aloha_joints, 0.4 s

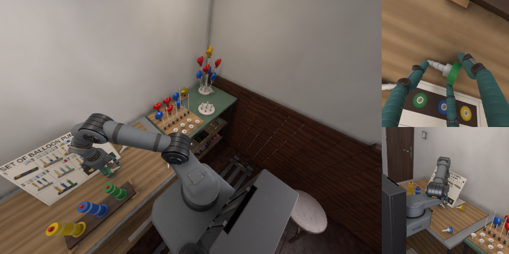R joints 8 -48 65 75 -12 47 -38, 565 266 39, 0 0 -100, -91 42 0, 76. Torso joints 809. Base. Camera -6 115 848, 45 -44 -78, -70 -71 0
[0.143, -0.834, 1.126, 1.307, -0.215, 0.823, -0.657, 0.59, 0.809, 0.000, 0.000, 0.000]

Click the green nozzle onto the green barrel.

[0.142, -0.833, 1.127, 1.306, -0.216, 0.824, -0.657, 0.22, 0.809, 0.000, 0.000, 0.001]
